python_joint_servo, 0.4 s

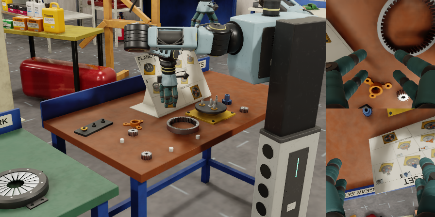R joints 114 12 -103 55 -66 97 133, 564 -79 364, 0 0 -100, 0 100 0, 112, tips 19 -66 131, 19 66 131, -19 66 131, -19 -66 131. L joints 100 68 -123 127 79 -68 45, 364 247 103, 0 -2 -100, -97 26 0, 40, tips 18 28 131, 19 -28 131, -19 -28 131, -19 28 131. Torso joints 742. Base. Camera -1037 1114 723, 80 -48 -37, -51 -86 1
right.servo_j([1.992, 0.201, -1.796, 0.964, -1.157, 1.697, 2.314])
right.gripper.move(0.112)
right.move_thumb(0.019, -0.066, 0.131)
right.move_index(0.019, 0.066, 0.131)
right.move_middle(-0.019, 0.066, 0.131)
right.move_ring(-0.019, -0.066, 0.131)
left.servo_j([1.750, 1.181, -2.142, 2.217, 1.379, -1.194, 0.792])
left.gripper.move(0.040)
left.move_thumb(0.018, 0.028, 0.131)
left.move_index(0.019, -0.028, 0.131)
left.move_middle(-0.019, -0.028, 0.131)
left.move_ring(-0.019, 0.028, 0.131)
torso.move(0.742)
base.move(0.000, 0.000, 0.000)

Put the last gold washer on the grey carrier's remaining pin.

right.servo_j([1.990, 0.201, -1.797, 0.964, -1.158, 1.696, 2.313])
left.servo_j([1.722, 1.393, -2.123, 2.002, 1.421, -1.190, 0.372])
left.move_index(0.019, -0.029, 0.131)
left.move_middle(-0.019, -0.029, 0.131)
